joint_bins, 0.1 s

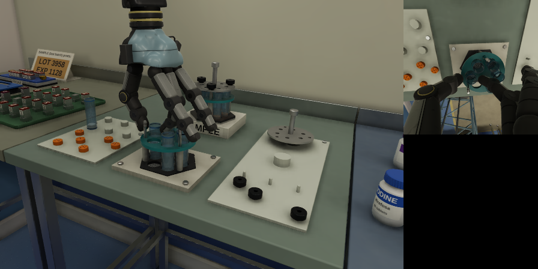R joints -3 86 -33 117 123 35 -20, 421 -255 87, -3 -7 -100, -32 -95 7, 32, tips 0 -29 176, 30 112 167, 0 27 178, -30 111 168. Torso joints 955. Camera -119 -462 295, 91 18 -37, 21 -98 4

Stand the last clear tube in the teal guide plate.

127 124 127 131 126 127 129 54 128 128 128 128 131 126 128 128 128 128 127 128 128
